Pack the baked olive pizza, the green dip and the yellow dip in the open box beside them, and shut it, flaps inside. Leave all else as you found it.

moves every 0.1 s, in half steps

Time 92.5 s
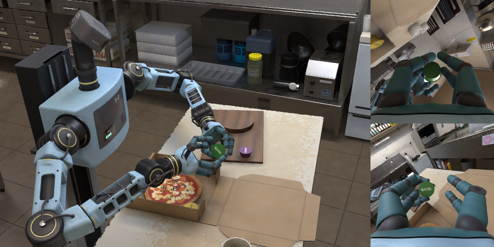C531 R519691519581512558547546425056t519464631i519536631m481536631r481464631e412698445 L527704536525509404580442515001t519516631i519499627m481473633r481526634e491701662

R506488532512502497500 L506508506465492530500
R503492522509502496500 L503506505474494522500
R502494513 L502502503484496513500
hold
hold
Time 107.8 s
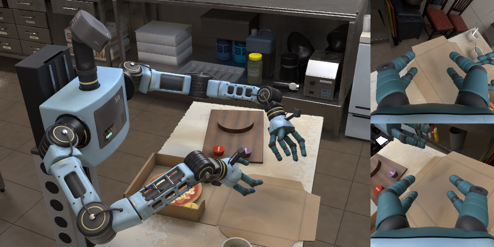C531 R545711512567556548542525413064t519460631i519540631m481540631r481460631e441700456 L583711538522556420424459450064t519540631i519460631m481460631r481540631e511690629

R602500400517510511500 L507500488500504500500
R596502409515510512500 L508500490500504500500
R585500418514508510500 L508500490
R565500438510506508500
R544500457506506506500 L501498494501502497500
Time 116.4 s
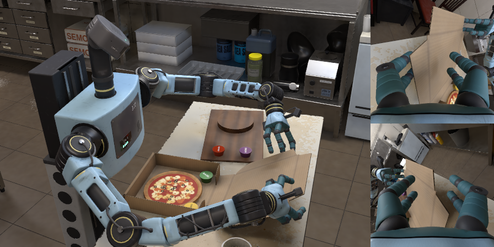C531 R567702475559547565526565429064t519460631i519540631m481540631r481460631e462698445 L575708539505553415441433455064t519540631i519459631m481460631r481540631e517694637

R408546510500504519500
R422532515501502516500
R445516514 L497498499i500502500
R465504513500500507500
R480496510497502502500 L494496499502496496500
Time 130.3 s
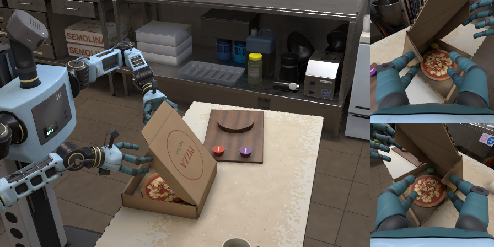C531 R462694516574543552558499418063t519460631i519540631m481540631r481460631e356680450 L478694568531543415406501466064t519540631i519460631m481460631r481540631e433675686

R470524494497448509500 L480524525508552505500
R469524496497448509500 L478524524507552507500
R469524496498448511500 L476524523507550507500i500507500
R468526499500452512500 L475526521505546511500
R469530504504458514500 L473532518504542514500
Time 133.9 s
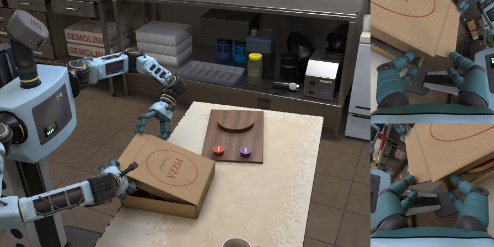C531 R446712518507553585556568453065t519460631i519542631m481540631r481460631e368686452 L463712576458554427427432492063t519540631i519460631m481460631r481540631e442679678

R496506527480528477500i500496501 L481508479502472470500
R498508525475520473500 L482508480506480465500
R498508523470512472500i500493501 L485508481510488460500
R500508522464510474500i500491500 L486508483516490459500i500505500
R499506520460510479500i500489500 L489508483521490460500i500507500
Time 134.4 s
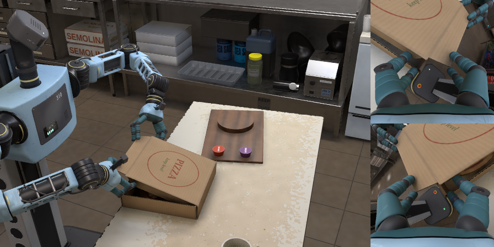C531 R446714521528564571556549434070t519460631i519546631m481540631r481460631e361682450 L461714573483565426416451476070t519540631i519453631m481460631r481540631e437677683

R499506520457512482500i500488500 L490508485525488462500i500509500
R500504519455514486500i500486500 L490506485528486465500i500511501
R500504519456518488500i500485500 L490506485530482466500i500513501e534482471
R502504518457522492500i500484500 L492506484532478469500i500514500
R502504518459524496500i500483499e563492512 L492506484533476474500i500516500
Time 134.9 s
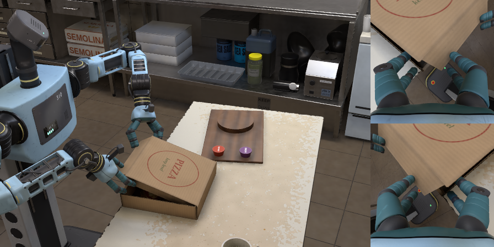C531 R446716523540579546550523417069t519460631i519545631m481540631r481460631e364680450 L461716571508579440412478459071t519540631i519453631m481460631r481540631e441674679

R504504517460528500500i500483499e576488515 L495506484533472478500i500517500
R505504516462530504500i500482499e584492519 L496506486532470484500i500517500
R506504513466534506500i500482499e592492528 L498506487532466486500i500518499
R506506513469536508500t500499500i500482498 L498506487531464489500i500518499
R506506513472538509500 L498508487528462491500i500518499
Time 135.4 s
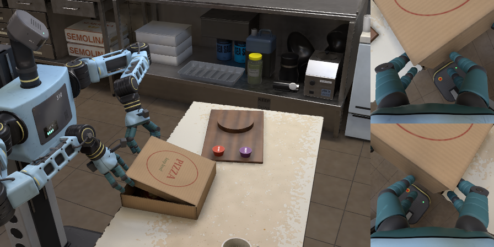C531 R447718525544588516530503405065t518460631i519541631m481540631r481460631e379679454 L461718570528588462422498438067t518540631i519457631m481460631r481540631e451671667

R505508511475538509500i500483498 L498510487524462494500i500518499
R504512509479534509500 L498514489521464496500
R502516511486528507500t500500501 L495518492518472498500
R499520510490520507500 L494522494514480500500i500516498e519492449
R497522507494510506500i500486499 L493526497508490502500i500516498
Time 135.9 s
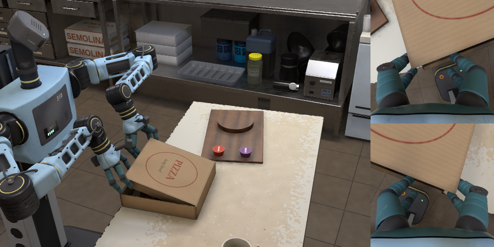C531 R448721525540592496508492401063t518459632i519539631m481540631r481460631e392678460 L461720569536591482438509422064t518540631i519460631m481460631r481540631e458669653

R494526506499500506500t500501500 L493528500503498505500t501501500
R493526504505494504500i500487499 L492528503497506509500
R492522503512488504500 L492524503490512511500
R493518500517486503500 L493518504489514512500
R493512500518486502500i500488499 L493514504488512510500
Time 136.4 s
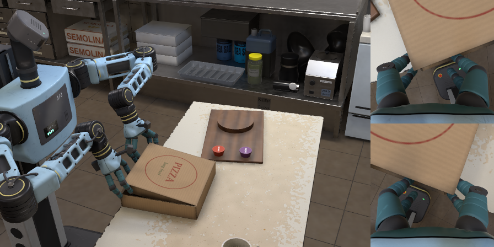C531 R447725525538593500510496401063t518460631i519539631m481540631r481460631e389681459 L460725569532593479435505424064t519541631i519461631m481460631r481540631e457671656

R493510500514486503500 L495508503489512509500t500499501i500514499
R496506501509486503500t500501499 L495506503492512510500
R496502498508482505500i500489499 L496504505495518510500t500498501i500513499
R494498494510476505500i500490499 L497500507495524510500t500497500i500512499
R490496492513468506500i500491500 L497498509494532513500
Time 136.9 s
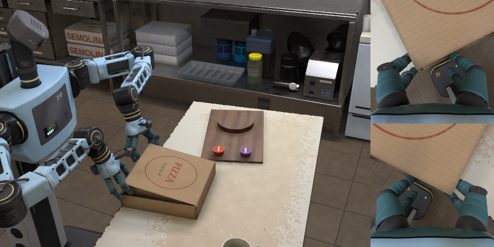C531 R446726525535593511520504402060t518460631i519537631m481540631r481460631e384681456 L460726570524593471429497430061t519540632i519463631m481460631r481540631e454672662

R489494490514464507500i500492500 L497496514493536514500t500500499i500510499
R488494486514464507500t500499501i500493500 L498496518493536514500
R488494482512470507500i500494500 L500496522494530513500
R487496477510478505500 L502496525495522510500i500508500
R489498476505486504500i500496500 L503498527497514507500i500506500
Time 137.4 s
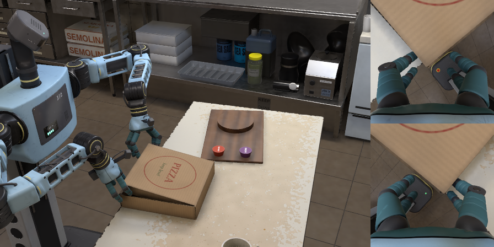C531 R444725522528593525539513409059t518459631i519534631m481540631r481460631e376681453 L460725574510593464417488446057t519540631i519467631m481460631r481540631e449673670

R490500478i500499500 L504498524i500502500
R492500481i500502500 L503500519i500495500
R493502486i500505500 L503500512i500491500
Ri500507500 L502500506
Ri500509500 Li500494500
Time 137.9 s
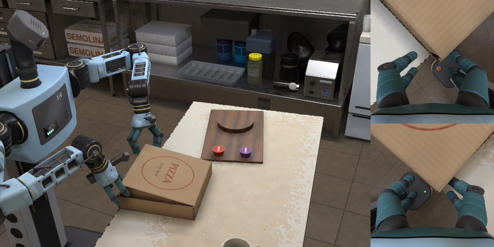C531 R442725519526593527542514410056t518459631i519531630m481540631r481460631e372681452 L461725577507593463415486449061t519540631i519463631m481460631r481540631e446674673

Ri500510501
Ri500508501
Ri500503500
R498498501 L497498499
R497494499498498497500i500499500 L493496497502500496500
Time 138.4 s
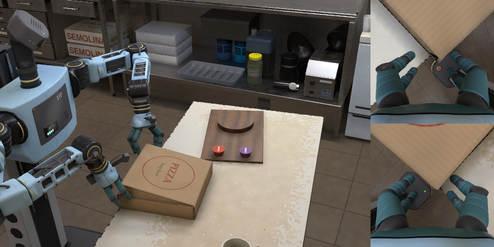C531 R442725518526593527542514410066t518459631i519541631m481540631r481460631e372681452 L461725577507593463415486449064t519540631i519460631m481460631r481540631e446674673

R496492501494498494500i500499500 L490492492502500492500
R496486501486496490500 L483486485505498485500
R493484504482496488500 L477482479507496481500
R495484508482500488500 L478484474509492480500
R499488513483504489500 L480490473510490482500
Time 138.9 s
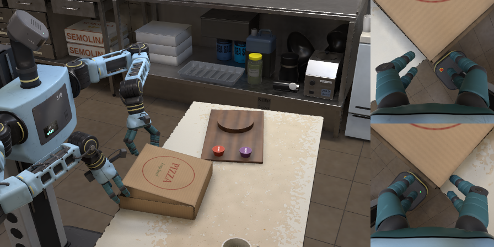C531 R442723518531593520544505410065t518459631i519541631m481540631r481460631e373680452 L458723575516593467415496447064t519540631i519460631m481460631r481540631e450672669

R502494518487508492500 L485494474507488486500
R503498519488512493500 L489498476505488490500
R503500519492512495500 L492500481503488493500
R503500515 L493500486502490496500
R503498512496510498500i500497500e522494507 L495498489502490496500
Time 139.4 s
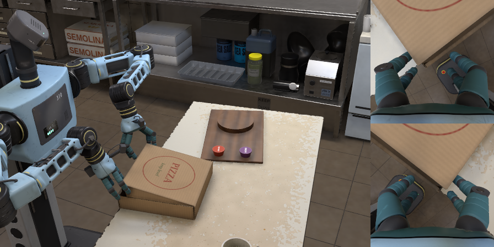C531 R443723521536593511538496407069t518459631i519545631m481540631r481460631e379680454 L456723570525593472420504440068t519540631i519456631m481460631r481540631e454671661

R504496509494514499500i500494500 L499498491504486495500i500505501
R508496512493522500500i500492500 L500496488506478494500
R509496513490530499500i500491500 L503496486508470495500i500508501
R512496514490536499500i500490500 L503496483508464495500i500509500
R512496514490540499500t500501499i500489500 L505498482508460495500i500511500e521484434
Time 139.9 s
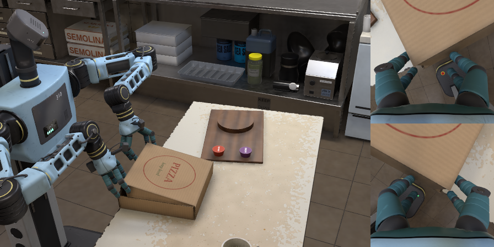C531 R444722523537593500522492403069t518459631i519545631m481540631r481460631e386679457 L457722568532593481431509429069t519540631i519454631m481460631r481540631e458669653

R510498512490534499500i500489500 L502500484508466495500i500512500
R508500512493526500500i500488500 L501500487507474496500i500512500
R503502508t501500500i500487500 L499502491503486498500i500513500
R499506506i500486499 L498506497500494500500i500514500
R498512504503498498500i500485499 L496512501497502502500i500515500
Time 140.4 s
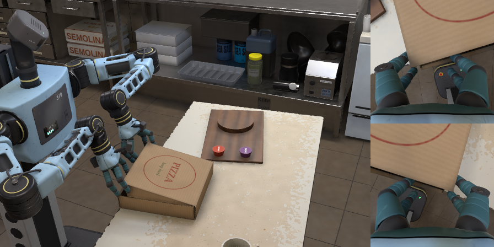C531 R446723524536593490506487401067t518461631i519545631m481540631r481460631e393679461 L458722567536593490444513418068t519540631i519455631m481460631r481540631e460668645

R494516502506492498500t501498500 L495516503493508504500i500516500
R493518500513488498500t501498501i500484499 L493518504487512506500i500516499
R493518500521486499500i500484499 L493518504482516509500i500517499
R493514500523486499500i500483499 L496516505480514510500i500518499
R493510500522488500500i500483499 L495512503483514511500i500518499
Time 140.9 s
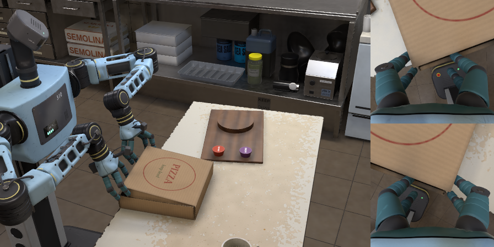C531 R445726523537593501511496401067t520460631i519543631m481540631r481460631e386681457 L457725567532593481439505421068t519540631i519456631m481460631r481540631e458670652

R494508502516486502500t499500500i500482499 L495510503489512509500t499500501i500519499
R493504500509484503500 L495506503493516507500
R492502498508478505500i500483499 L494504506494522509500i500519499
R490500495508470505500i500483499 L495502508494528509500t499499500i500519498
R490498492510464505500t498501499 L496498512495534510500
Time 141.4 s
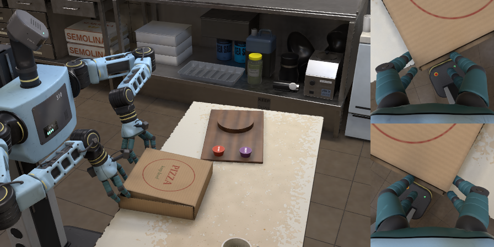C531 R444726522535593511521504402065t519459631i519541631m481540631r481460631e380682454 L457726569525593472431496428066t518541632i519458631m481460631r481540631e455672659

R489494490512462504500i500483499 L497496517492536510500t500499499i500519498
R488496486510466505500t499500500 L499496520494534509500
R488496482509474503500t501500500 L500496522495526508500
R489498479 L501498523496518505500
R489500479504490502500 L503500522498510504500i500513499
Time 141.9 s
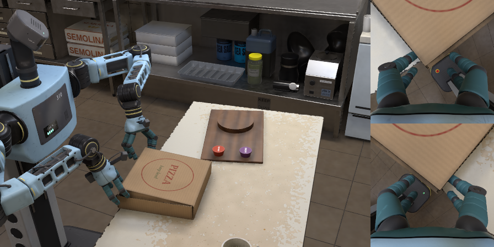C531 R442726519530593523539510409059t519460631i519535631m481540631r481460631e372681452 L457726572514593465419490442056t518540631i519467630m481460631r481540631e450673668

R491500482i500490499 L503500519i500509499
R494500487i500495500 L503498515i500504500
Ri500500501 Li500499500
Ri500508501 L499498506i500490501
Ri500512500 L499500503i500487501
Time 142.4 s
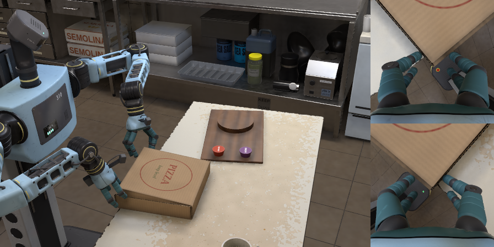C531 R441726517528593525541512410053t519460631i519529631m481540631r481460631e369681451 L457726575512593465418489444052t518540631i519471630m481460631r481540631e448673671

R497498499i500511500 Li500489501
Li500493500
hold
R497494499499502498500 L499492503
R497482499497504495500e499486498 L501480504
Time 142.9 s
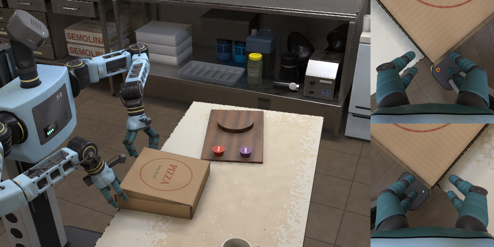C531 R441726517528593525541511410063t519460631i519539631m481540631r481460631e369681451 L457726575512593465418489444063t518540631i519460631m481460631r481540631e448673671

R498464501493508490500 L505460511499500498500
R501442502492512484500 L512440518498500497500
R512428504491516479500 L523426528493500493500
R531426511495516474500 L536420534488500486500
R551440524499512472500 L550426539481498479500
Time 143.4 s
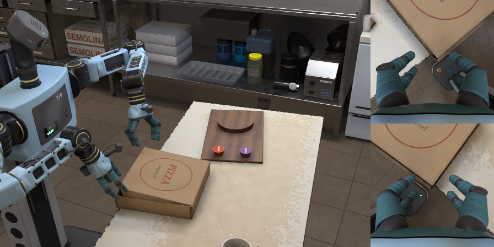C531 R443715517540590518534503406063t519460631i519539631m481540631r481460631e370677451 L461715579515591462418490444063t518540631i519460631m481460631r481540631e444671676

R571464535504506469500 L562436543475498473500
R575490542506502472500 L567448544471496471500
R569512543507502474500 L570454545470496469500
R553526537506500480500 L566460543470496469500
R532536527505500485500 L561462539473498470500
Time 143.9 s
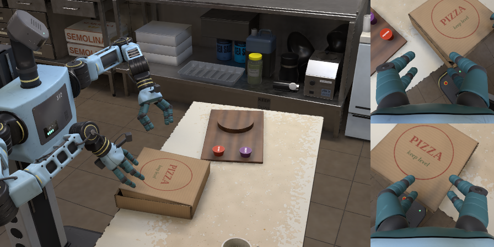C531 R456713524555581519532500405063t519460631i519539631m481540631r481460631e380679454 L474704587532578447417495444063t518540631i519460631m481460631r481540631e431671687

R514538515 L552468533475498473500
R503538508 L542474525481498479500
R497536502 L531482518485498484500
R497532502 L520488513491498489500
R496526501r500499500
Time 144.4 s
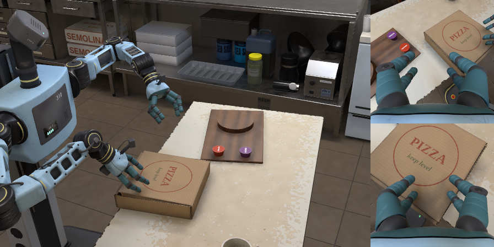C531 R458719526558579520532500405063t519460631i519539631m481540631r481460631e380683455 L483698592542565437417500444063t518540631i519460631m481460631r481540631e422672692

R496520501 L505496504
R497512499
hold
hold
Rr500499500
hold
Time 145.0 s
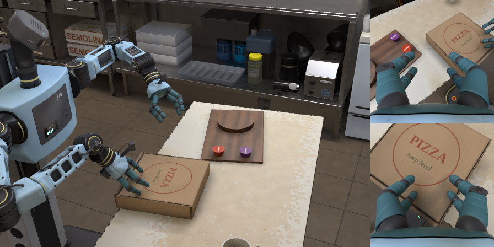C531 R458722526558579520532500405063t519460631i519539631m481540631r481460631e380684455 L484698592543564437418500443063t518540631i519460631m481460631r481540631e422672692

hold
R497492499e503488501
R498480497502500499500
R497460488502500496500
R497444473503498493500
R496434450503496491500
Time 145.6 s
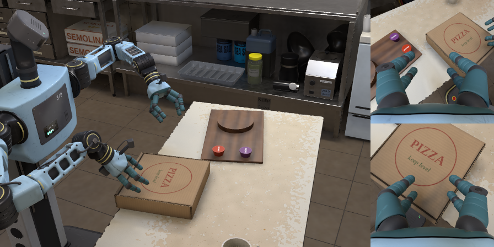C531 R458717525559578520532500405063t519460631i519539631m481540631r481460631e378681454 L484698592543565437418500443063t518540631i519460631m481460631r481540631e422672692

R495428427506492487500
R493430405508490483500
R493432390509490480500
R492440388507490478500
R493446397507490481500
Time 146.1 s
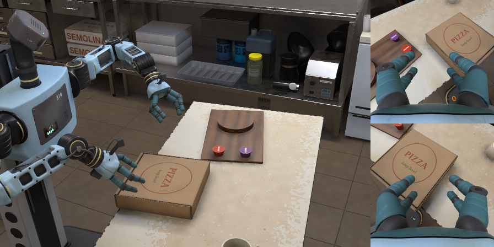C531 R457704507566570528538501408063t519460631i519540631m481540631r481460631e359676449 L484698592543564437418500443063t518540631i519460631m481460631r481540631e422672692

R495460420505492485500
R498470442504494488500
R497482466
hold
hold
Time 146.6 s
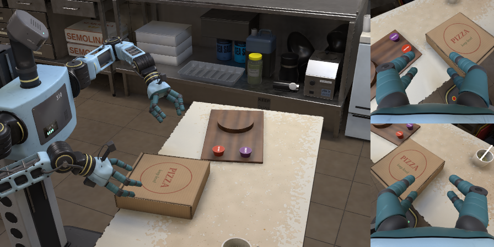C531 R457698496570564532542500409063t519460631i519540631m481540631r481460631e348674450 L484698592543565437418500443063t518540631i519460631m481460631r481540631e422672692

hold
hold
hold
hold
hold
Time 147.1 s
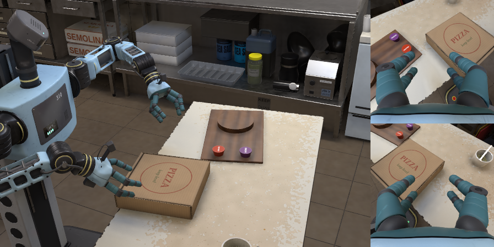C531 R457698496570564532542500409063t519460631i519540631m481540631r481460631e348674450 L484698592543565437418500443063t518540631i519460631m481460631r481540631e422672692

hold
hold
hold
hold
hold
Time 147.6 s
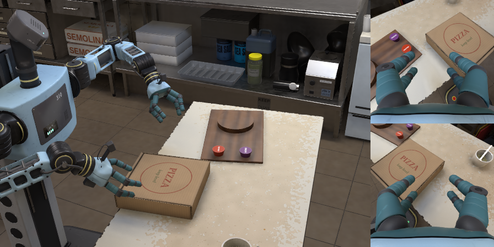C531 R457698496570564532542500409063t519460631i519540631m481540631r481460631e348674450 L484698592543565437418500443063t518540631i519460631m481460631r481540631e422672692

done
